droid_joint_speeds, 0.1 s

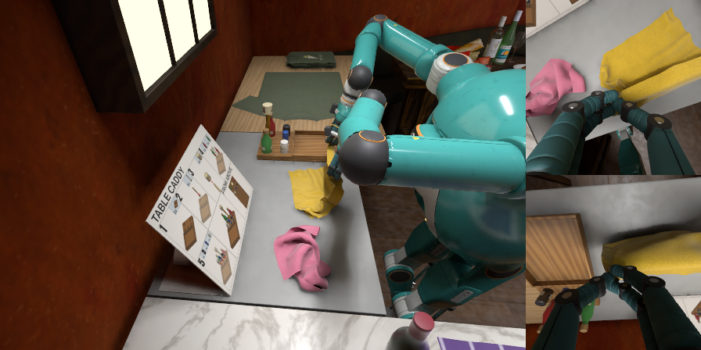R joints 99 84 -86 142 76 -72 -6, 373 -225 145, 28 0 -96, 1 100 0, 0, tips 0 -7 145, 12 4 147, -12 -3 145. L joints 105 33 -78 119 -102 90 -9, 374 -20 153, 28 1 -96, -43 -89 -14, 0, tips 0 7 145, 12 -1 146, -12 -3 146. Torso joints 462. Base. Camera 484 718 711, 11 -78 -61, -99 -11 -4

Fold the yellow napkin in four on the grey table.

[-0.11, -0.08, -0.07, 0.01, 0.05, 0.00, 0.02, 1.00, 0.000, 0.000, 0.000, 0.000, 0.000, 0.000, 0.000, 0.000, 0.000, -0.20, -0.02, -0.04, 0.02, 0.03, -0.10, 0.20, 1.00, 0.000, 0.000, 0.000, 0.000, 0.000, 0.000, 0.000, 0.000, 0.000, 0.000, 0.000, 0.000, 0.00]
